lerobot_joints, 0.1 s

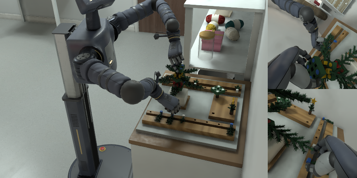R joints 97 41 -126 130 28 -63 127, 456 -107 78, 5 27 -96, 99 -16 0, 16, tips 15 25 124, 15 69 126, 6 43 74, -10 40 66, -21 39 59. L joints 106 46 -100 118 101 -43 -37, 471 48 248, 38 -6 -92, 16 99 0, 34, tips 14 -14 124, 15 -80 126, 7 -45 63, -10 -42 56, -22 -42 51. Torso joints 728. Base. Camera 559 -1404 1100, -19 81 -56, 98 19 -5
{"right_j1.pos": 96.8, "right_j2.pos": 41.3, "right_j3.pos": -125.9, "right_j4.pos": 129.8, "right_j5.pos": 27.8, "right_j6.pos": -63.4, "right_j7.pos": 126.6, "right_grip.pos": 17, "right_thumb_x.pos": 14.5, "right_thumb_y.pos": 25.0, "right_thumb_z.pos": 124.3, "right_index_x.pos": 14.7, "right_index_y.pos": 68.7, "right_index_z.pos": 125.7, "right_middle_x.pos": 6.3, "right_middle_y.pos": 43.0, "right_middle_z.pos": 73.7, "right_ring_x.pos": -9.9, "right_ring_y.pos": 40.1, "right_ring_z.pos": 65.8, "right_little_x.pos": -21.2, "right_little_y.pos": 38.8, "right_little_z.pos": 59.3, "left_j1.pos": 105.8, "left_j2.pos": 45.6, "left_j3.pos": -100.1, "left_j4.pos": 117.9, "left_j5.pos": 101.3, "left_j6.pos": -43.4, "left_j7.pos": -36.6, "left_grip.pos": 35, "left_thumb_x.pos": 14.3, "left_thumb_y.pos": -13.5, "left_thumb_z.pos": 124.4, "left_index_x.pos": 14.9, "left_index_y.pos": -79.5, "left_index_z.pos": 125.6, "left_middle_x.pos": 6.6, "left_middle_y.pos": -44.7, "left_middle_z.pos": 63.0, "left_ring_x.pos": -10.0, "left_ring_y.pos": -42.1, "left_ring_z.pos": 56.4, "left_little_x.pos": -21.6, "left_little_y.pos": -41.5, "left_little_z.pos": 51.4, "t1.pos": 727.9, "forward.pos": 0.0, "left.pos": 0.0, "turn_left.pos": 0.0}

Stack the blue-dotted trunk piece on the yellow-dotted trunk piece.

{"right_j1.pos": 96.8, "right_j2.pos": 41.3, "right_j3.pos": -125.9, "right_j4.pos": 129.7, "right_j5.pos": 27.8, "right_j6.pos": -63.3, "right_j7.pos": 126.5, "right_grip.pos": 16, "right_thumb_x.pos": 14.7, "right_thumb_y.pos": 24.2, "right_thumb_z.pos": 124.3, "right_index_x.pos": 14.6, "right_index_y.pos": 69.0, "right_index_z.pos": 125.7, "right_middle_x.pos": 6.2, "right_middle_y.pos": 43.2, "right_middle_z.pos": 74.0, "right_ring_x.pos": -9.9, "right_ring_y.pos": 40.0, "right_ring_z.pos": 65.7, "right_little_x.pos": -20.9, "right_little_y.pos": 38.9, "right_little_z.pos": 59.3, "left_j1.pos": 105.7, "left_j2.pos": 45.6, "left_j3.pos": -100.2, "left_j4.pos": 117.8, "left_j5.pos": 101.3, "left_j6.pos": -43.4, "left_j7.pos": -36.6, "left_grip.pos": 19, "left_thumb_x.pos": 16.5, "left_thumb_y.pos": -25.5, "left_thumb_z.pos": 122.4, "left_index_x.pos": 16.0, "left_index_y.pos": -67.4, "left_index_z.pos": 124.4, "left_middle_x.pos": 6.6, "left_middle_y.pos": -44.7, "left_middle_z.pos": 63.0, "left_ring_x.pos": -10.1, "left_ring_y.pos": -42.7, "left_ring_z.pos": 55.8, "left_little_x.pos": -21.4, "left_little_y.pos": -41.5, "left_little_z.pos": 50.9, "t1.pos": 727.8, "forward.pos": -0.2, "left.pos": 0.0, "turn_left.pos": 0.0}
